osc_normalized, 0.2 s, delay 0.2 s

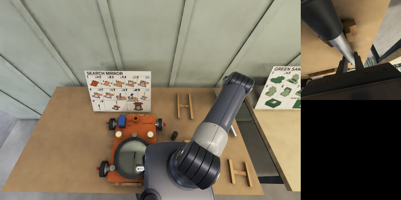R 420 -379 28, -64 -5 -77, 7 -100 0, 21. Base. Head 0 57. Camera 11 152 828, 54 0 -84, 0 -100 0

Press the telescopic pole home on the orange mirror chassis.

[-0.003, 0.004, 0.088, 0.015, 0.004, -0.002, 0.85, 0.000, 0.000, 0.000, 0.000, 0.000]
